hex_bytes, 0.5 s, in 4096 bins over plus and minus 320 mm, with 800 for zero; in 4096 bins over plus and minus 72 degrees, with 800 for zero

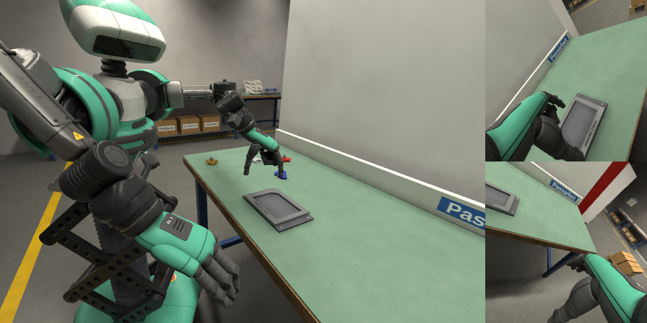R -68 313 254, 0 100 0, 100 0 -4, 96, tips 15 -12 123, 21 106 124, 4 106 125, -13 107 122, -28 104 102. L 72 281 608, 0 100 0, -100 0 5, 62, tips 15 5 124, 16 -98 125, 6 -44 75, -10 -40 67, -21 -39 59. Base. Camera 424, 1 38 93, 100 -3 0

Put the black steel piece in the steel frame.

8008008008008008000008008008008008008008008008008008008008008008004A87B182D8027FC800B8D80177F80180188B801800800800800800800800800800800800800
